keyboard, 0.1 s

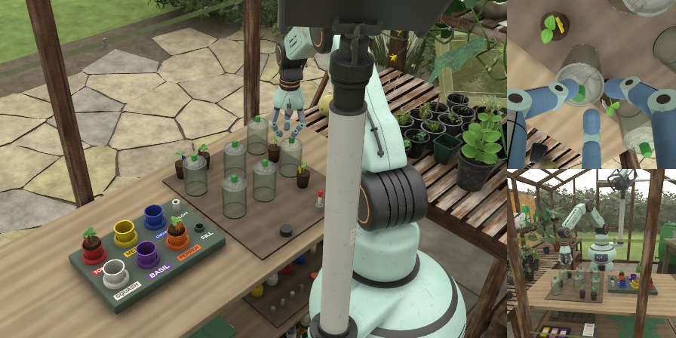R 109 898 1377, 0 100 -1, -84 0 54, 29, tips 0 -23 147, 19 11 147, -19 11 147. Base. Camera 1076, 1 60 80, 100 -1 0

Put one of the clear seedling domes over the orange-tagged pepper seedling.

> d5 f1 w6 x1
